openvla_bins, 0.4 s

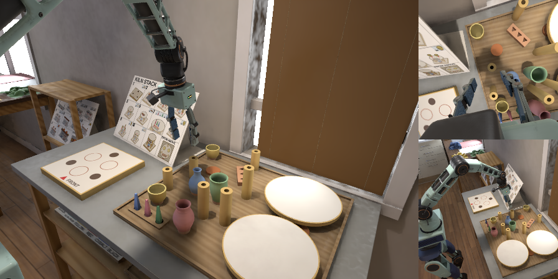R -81 -10 863, 9 82 56, 81 26 -52, 68. Base. Camera 539, 2 -90 -44

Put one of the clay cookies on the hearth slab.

181 151 162 133 130 124 126 128 128 128
